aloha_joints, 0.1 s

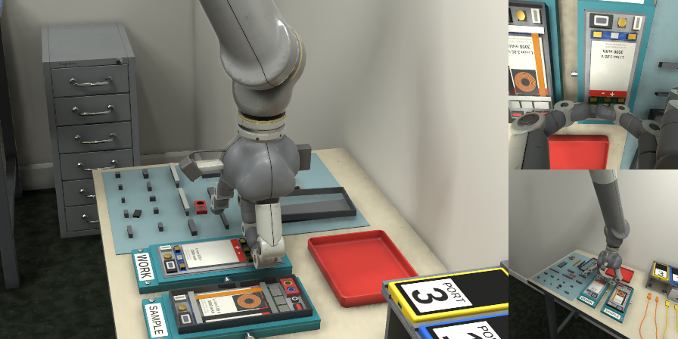R joints 39 65 1 86 -7 35 -128, 525 -359 26, 0 3 -100, 19 98 3, 5, tips 0 -16 158, 30 118 163, 0 13 160, -30 117 163. Torso joints 913. Base. Camera 130 -1182 590, 38 81 -44, 91 -42 1
[0.681, 1.126, 0.014, 1.509, -0.126, 0.608, -2.236, 0.03, 0.000, -0.016, 0.158, 0.030, 0.118, 0.163, 0.000, 0.013, 0.160, -0.030, 0.117, 0.163, 0.913, 0.000, 0.000, 0.000]

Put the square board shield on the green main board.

[0.681, 1.130, 0.016, 1.509, -0.127, 0.603, -2.237, 0.01, 0.000, -0.015, 0.157, 0.030, 0.120, 0.162, 0.000, 0.011, 0.159, -0.030, 0.116, 0.164, 0.913, 0.000, 0.000, 0.000]
